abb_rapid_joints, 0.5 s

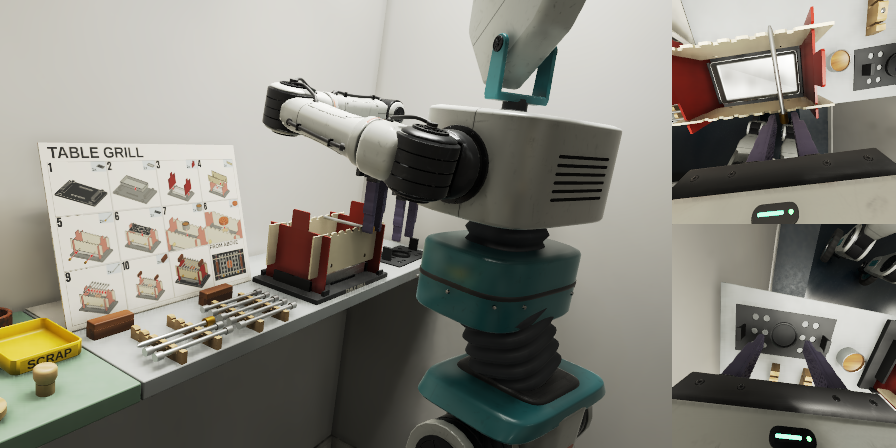R joints 98 45 -105 76 98 -82 12, 548 -317 64, 0 0 -100, -30 95 0, 73. L joints 99 7 -89 92 99 -92 -79, 403 -38 141, 0 0 -100, 28 -96 0, 28. Torso joints 392. Base. Camera -436 818 397, 73 -65 -21, -64 -76 12
T_ROB_R: MoveAbsJ [97.7,45.2,-105.1,76.2,97.7,-82.0,12.3], vmax, fine, tool0;
T_ROB_R: g_MoveTo 73.0;
T_ROB_L: MoveAbsJ [99.3,7.0,-89.0,91.7,99.2,-91.8,-78.7], vmax, fine, tool0;
T_ROB_L: g_MoveTo 27.9;
Set_torso [391.9];
Set_base [0.0,0.0,0.0];

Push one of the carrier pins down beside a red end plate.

T_ROB_L: MoveAbsJ [99.3,6.9,-89.0,91.8,99.2,-91.8,-78.6], vmax, fine, tool0;
T_ROB_L: g_MoveTo 0.0;
Set_base [-0.1,-0.1,0.0];
